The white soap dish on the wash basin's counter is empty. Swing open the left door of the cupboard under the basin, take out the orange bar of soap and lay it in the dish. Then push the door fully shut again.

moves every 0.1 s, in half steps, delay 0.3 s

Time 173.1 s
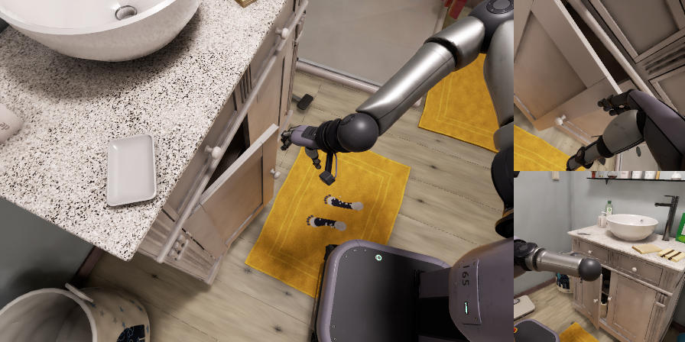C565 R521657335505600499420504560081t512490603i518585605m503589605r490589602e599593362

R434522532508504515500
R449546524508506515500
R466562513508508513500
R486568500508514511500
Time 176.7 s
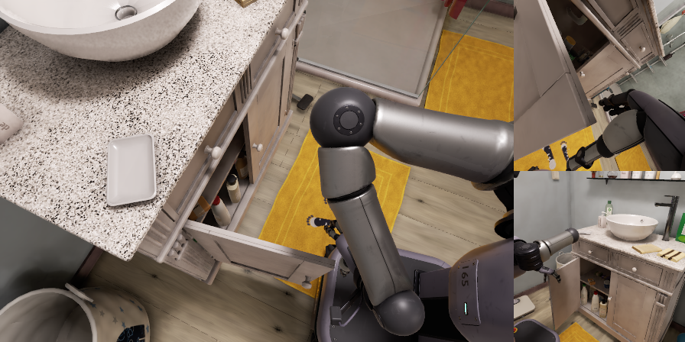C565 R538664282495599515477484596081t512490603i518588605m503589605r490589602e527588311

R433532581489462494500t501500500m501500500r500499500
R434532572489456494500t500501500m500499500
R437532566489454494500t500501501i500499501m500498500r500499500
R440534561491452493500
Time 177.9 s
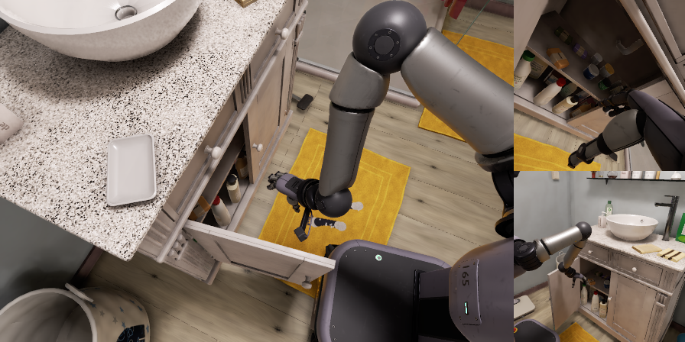C565 R511682316497600504426495567077t513496605i518585606m504586605r490586603e541573333

R457552512506470515500t500508501i500501500m500498500e495560507
R473534506504480512500t500514502i500498500m500496500e499546506
Rt500512501i500497500e501526504
Rt500491498i500504499m500502500
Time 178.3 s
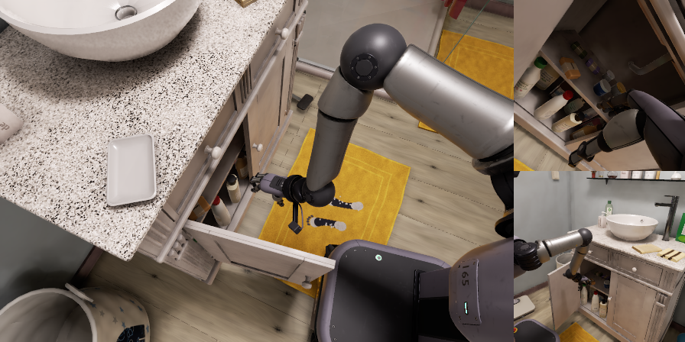C565 R501692321489599507413487547074t513496605i517581607m503584605r490585603e539582334

Rm500503500
Rt500488498
hold
hold
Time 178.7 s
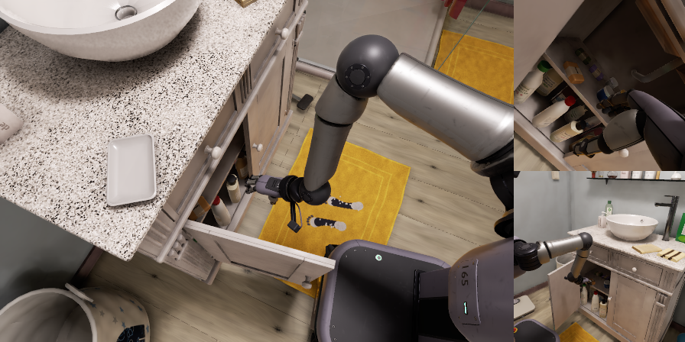C565 R498696321485599507411483541068t513502606i517582606m503583605r490585603e539588335

hold
R500496498i500501500
hold
Ri500499500
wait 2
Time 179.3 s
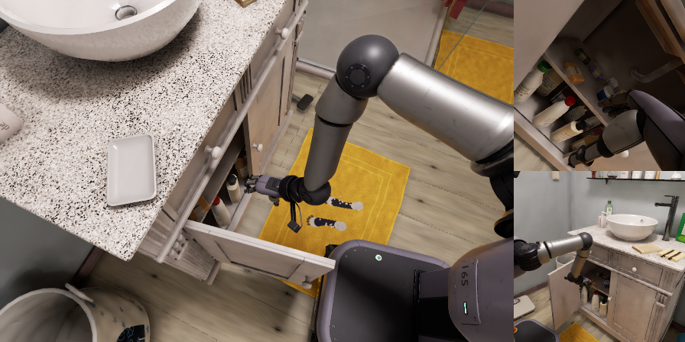C565 R498695321485599507411483542078t513494605i517585606m503584605r490585603e539588335

Ri500503499
Rt500499500i501506498m500501500r500493500
Rt500497499i502507498m501503500r500472495
Rt500496499i502508498m501504500r501452473
Ri502506498m502504500r502459459
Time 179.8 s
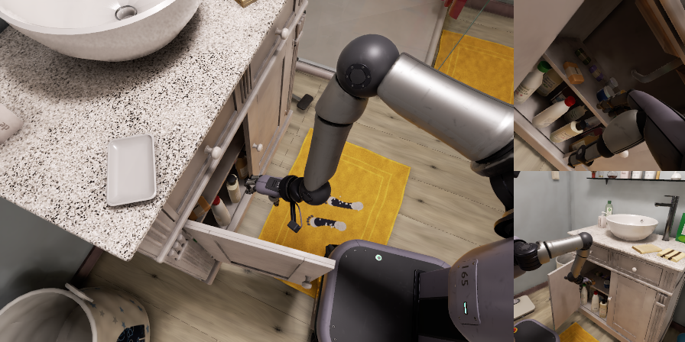C565 R498695321485599507411483542076t513494605i517581607m503584605r490585603e539587334

Rr502480461
Rt500499500
Ri500501500
hold
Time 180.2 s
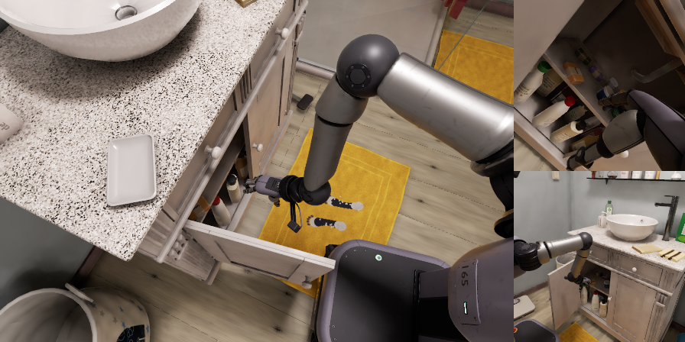C565 R498695321485599507411483542081t512490604i519588605m505588605r491537577e539587334

R494500499498502502500t500501500i500499500r500500499
R481504497493506505500
R465512497485512510500t500505501i500498500m500498500
R447518496478518513500t500502501i500499501
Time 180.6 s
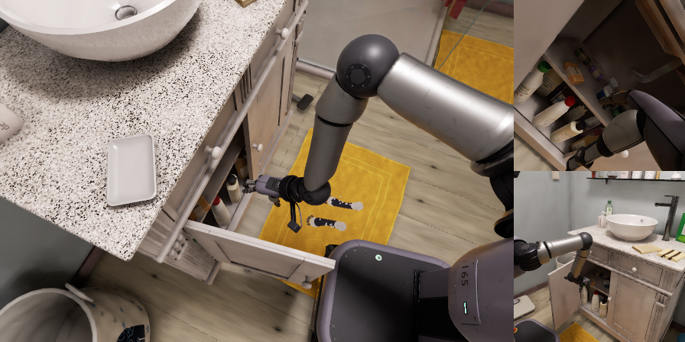C565 R497695321484599507411483542081t512490603i520589604m506589605r492534556e539587334

R435522495470522518500t500502501i500497501m500499500
R426524495467524521500t500506502i500495502m500498501r500500499
R422526493465524521500t501500500i500498500m500499500r499500500
R420528493465526521500t500504501i500497501m500496500r500500499
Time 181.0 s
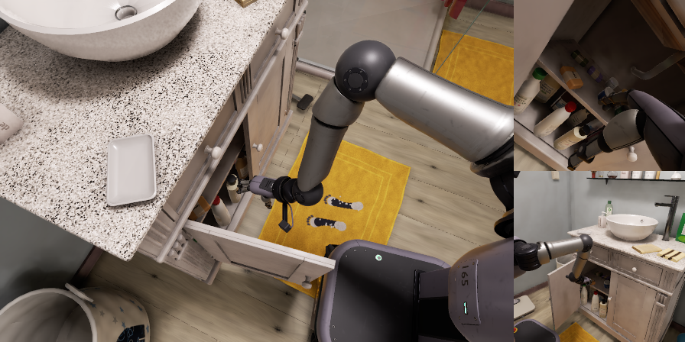C565 R492698321480598500415482549081t512493604i520587605m506588605r492534556e539590335

R420528493465526523500t500501499i500500499m500498499r500500501
R420528493465526523500i500500499m500496500
R422528493465526523500t500502499i500501499m500496500
R424526493467524521500t500501500i500502499
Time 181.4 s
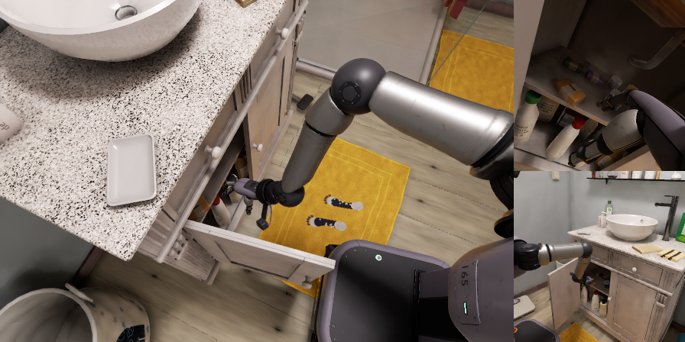C565 R477703319465592483426484565074t513497605i520582607m506584605r492534555e539602334

R434524493470522518500t500502500i500503498m500497500
R447518496478516515500t500501500i501503498r500500499
R465512495483512511500t500502500i501507498m500499500
Rt500507501i500504499m500497500r500500498
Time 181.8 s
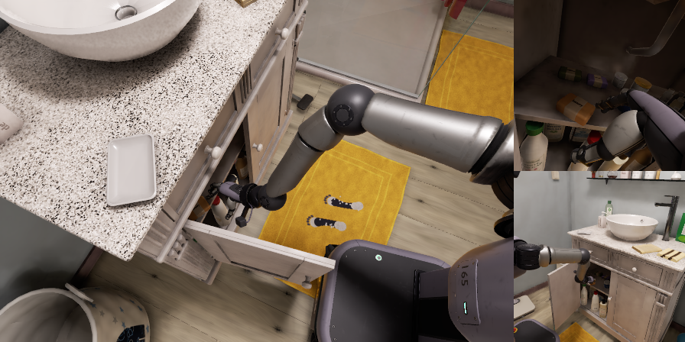C565 R464707318452583473438489577069t513498605i519579607m505580605r492534556e539613330

R492502497t500499500i500503498m499500500r500500501
Rt500498500i500501499m500501500r500500501
R500498500i500502499
hold
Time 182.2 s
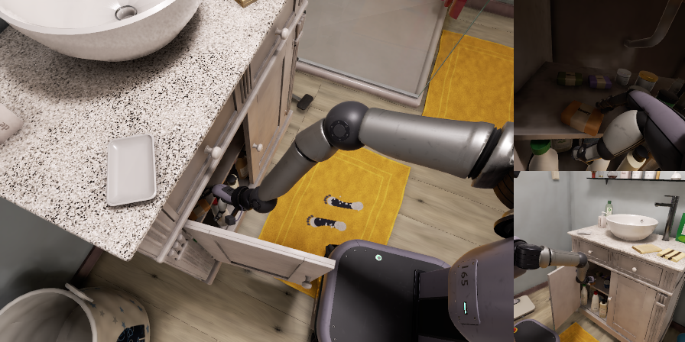C565 R459709318447579469442492581065t513502605i520581607m505578605r492534555e539617327

R498498500i501503498
R486502502i501504498
R470506502t500506501i500505499m500497500r500500499
R456510504t500514501i500501500m500493500r500500497
R450514503t501521500i500496501m500490500
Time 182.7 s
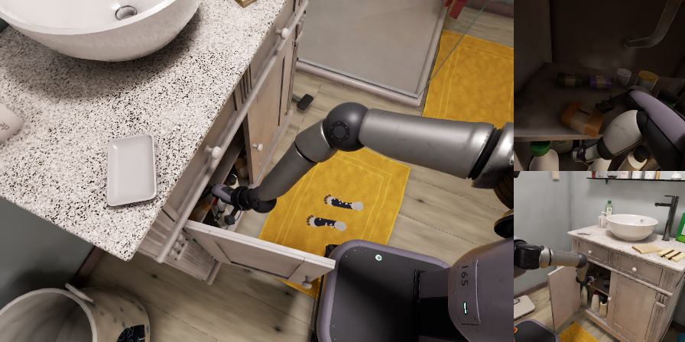C565 R459709318446579469442492581067t513499605i520579607m505580605r492534556e539618327

R456520504t501517499i500494501m500492499r500500497
R472526500500502500500t500487499i500503498m500507500r500500502
R486534498t499481499
R495540497t499485499i500504498m499506502
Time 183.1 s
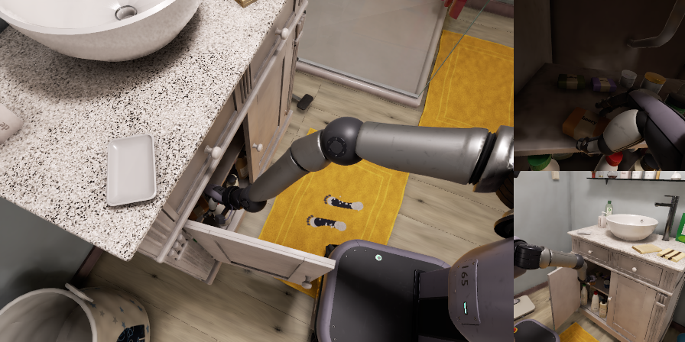C565 R451710319446578470442492581043t514518605i520577608m506569604r492534553e537623320

R499528496i500498499m499499500
Ri500495500m499500500
Rt500499500i500495500
Ri500495500
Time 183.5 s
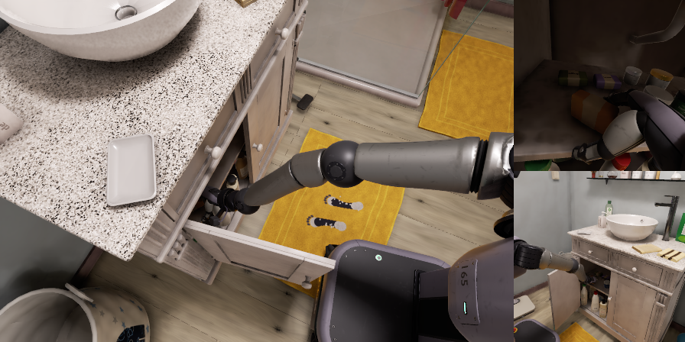C565 R449715319446579470443492582065t513501605i520581605m506578605r492534555e538630314

Ri500495500
Ri500495500
Ri500495500
Ri500495500
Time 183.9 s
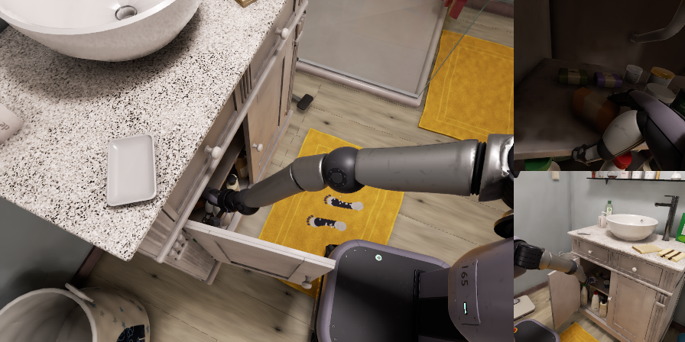C565 R449716319446579470443492582063t513500605i520574605m505578605r492534555e539632312

Ri500495500
Ri500495500
Ri500495500
Ri500495500
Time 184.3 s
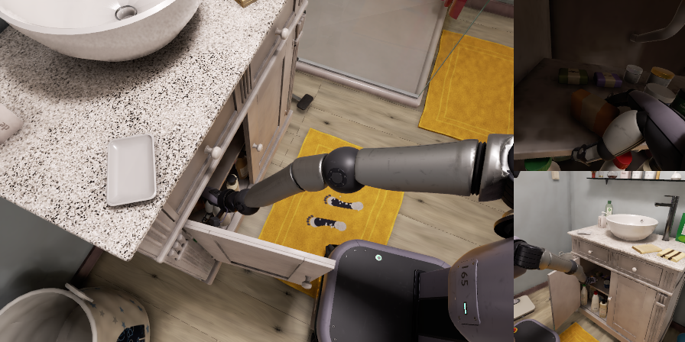C565 R449716319446579470443492582061t513500605i520569605m505578605r492534555e539632312

Ri500495500
Ri500495500
Ri500495500
Ri500495500
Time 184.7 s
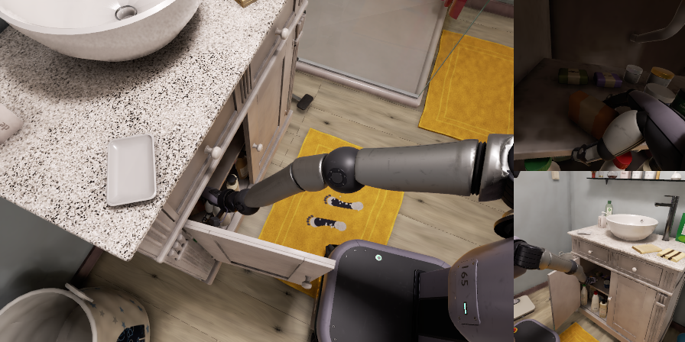C565 R449716319446579470443492582058t513500605i520563605m505578605r492534555e539632312

Ri500495500
Ri500495500
Ri500495500
Ri500495500
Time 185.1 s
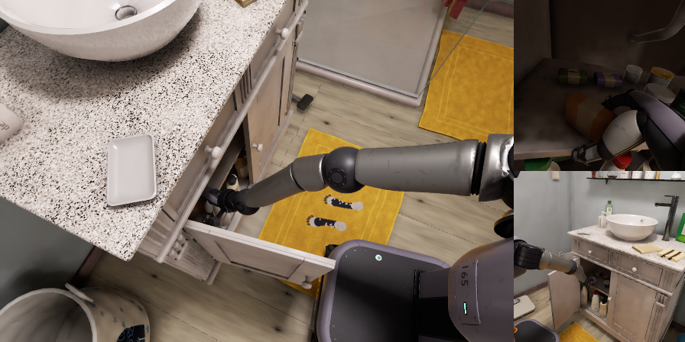C565 R449716319446579470443492582055t513500605i520557605m505578605r492534555e539632312

Ri500494500
Ri500494500
Ri500494500
Ri500494500
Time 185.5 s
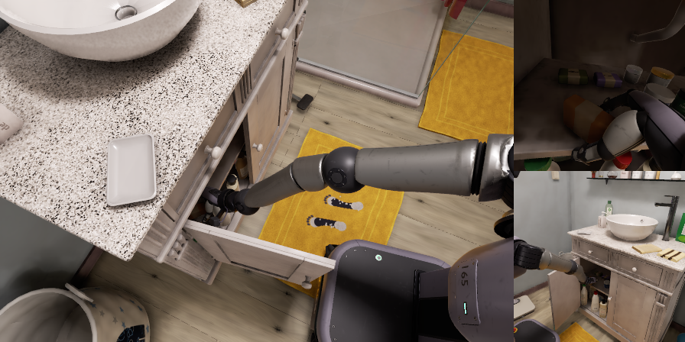C565 R449716319446579470443492582051t513500605i520550606m505578605r492534555e539632312

Rt500507500i499496498m500496500
Rt501516500i498494496m500492499r500500498
Rt501521499i498493495m500489499
Ri499494497r500500497
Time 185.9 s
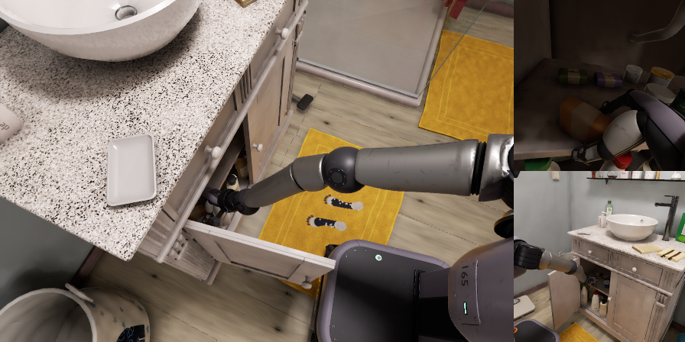C565 R449716319446579470443492582048t513500605i520544606m505578605r492534555e539632312

Rt501517498i497486496m500490499
Rt502517497i496485495m500492499r500500498
Rt502518497i495484493m500493499r500500498
Rt502519497m500495500r500500498
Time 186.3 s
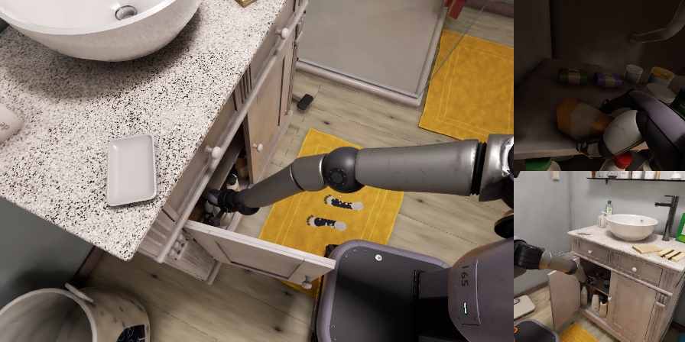C565 R449716319446579470443492582032t512511605i520544605m505567604r492534553e539632312

Rt503520497r500500498
Rt505520497m500498500r500500498
Rt503510499i496493497m500500499r500500499
R500498500t501500500i499500500m500501500r500500501
